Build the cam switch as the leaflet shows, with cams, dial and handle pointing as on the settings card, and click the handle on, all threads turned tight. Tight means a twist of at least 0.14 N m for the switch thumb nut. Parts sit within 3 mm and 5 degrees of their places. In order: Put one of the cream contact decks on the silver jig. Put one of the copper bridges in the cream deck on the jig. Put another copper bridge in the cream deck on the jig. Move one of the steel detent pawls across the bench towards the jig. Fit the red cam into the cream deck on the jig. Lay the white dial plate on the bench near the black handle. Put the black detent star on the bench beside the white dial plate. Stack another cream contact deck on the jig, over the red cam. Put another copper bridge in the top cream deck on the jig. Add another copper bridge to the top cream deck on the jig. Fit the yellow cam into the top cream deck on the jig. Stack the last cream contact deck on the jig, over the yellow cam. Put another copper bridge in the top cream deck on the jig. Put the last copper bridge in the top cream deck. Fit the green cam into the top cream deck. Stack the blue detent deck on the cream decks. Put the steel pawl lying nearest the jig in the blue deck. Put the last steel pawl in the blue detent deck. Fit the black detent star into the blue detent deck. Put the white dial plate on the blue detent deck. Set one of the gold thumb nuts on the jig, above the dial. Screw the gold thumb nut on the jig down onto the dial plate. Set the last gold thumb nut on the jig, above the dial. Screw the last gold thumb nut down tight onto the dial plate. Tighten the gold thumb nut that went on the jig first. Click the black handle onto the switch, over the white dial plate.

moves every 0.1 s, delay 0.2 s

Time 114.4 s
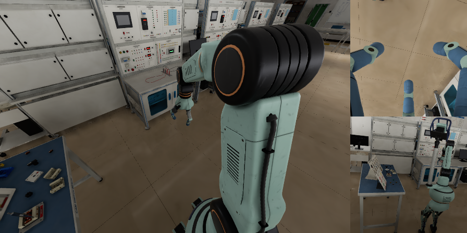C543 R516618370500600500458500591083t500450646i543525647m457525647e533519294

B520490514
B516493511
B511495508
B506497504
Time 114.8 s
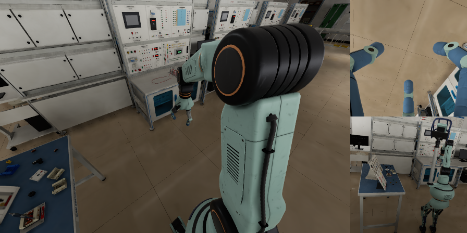C543 R516618370500600500458500591083t500450646i543525647m457525647e533519293

B503498502
B503498504
B506496508
B510494514
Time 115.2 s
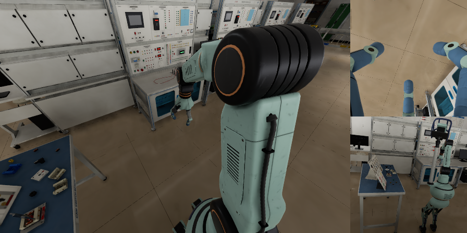C543 R516618370500600500458500591083t500450646i543525647m457525647e534519293

B515491521
B519488527
B522486531
B526484537
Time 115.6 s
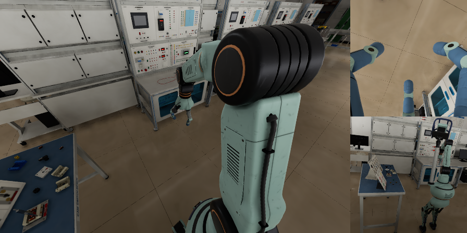C543 R516618370500600500458500591083t500450646i543525647m457525647e534519293

B531482543
B534480547
B537478552
B541476556
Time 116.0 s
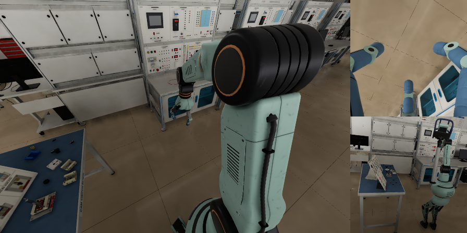C543 R516618370500600500458500591083t500450646i543525647m457525647e533519295

B544475561
B546474564
B549472567
B552471571
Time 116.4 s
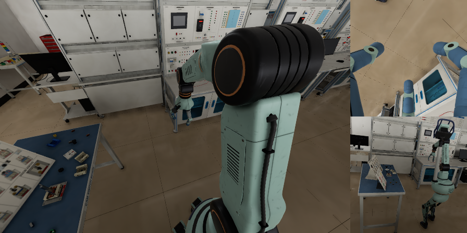C543 R516618370500600500458500591083t500450646i543525647m457525647e533519295

B554470574
B556469577
B558468580
B560467583
